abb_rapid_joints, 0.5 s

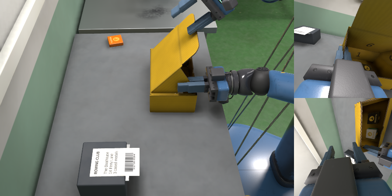R joints -55 -5 132 -38 -94 131, 407 11 1059, 75 -2 -67, -67 0 -75, 60. L joints -49 -25 94 -104 -51 117, 409 96 904, 100 1 -5, 1 -100 2, 6. Torso joints 746. Base. Camera 505 714 1504, 0 -69 -73, -100 1 -1
T_ROB_R: MoveAbsJ [-55.0,-5.2,132.4,-38.4,-94.1,130.7], vmax, fine, tool0;
T_ROB_R: g_MoveTo 60.1;
T_ROB_L: MoveAbsJ [-48.9,-25.3,93.8,-104.3,-51.3,116.5], vmax, fine, tool0;
T_ROB_L: g_MoveTo 6.1;
Set_torso [746.3];
Set_base [0.0,0.0,0.0];

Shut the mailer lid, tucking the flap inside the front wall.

T_ROB_R: MoveAbsJ [-53.7,-5.5,127.8,-30.8,-96.9,133.9], vmax, fine, tool0;
T_ROB_L: MoveAbsJ [-48.6,-25.1,93.6,-104.3,-51.2,116.6], vmax, fine, tool0;
T_ROB_L: g_MoveTo 0.0;
Set_base [0.1,0.0,0.0];
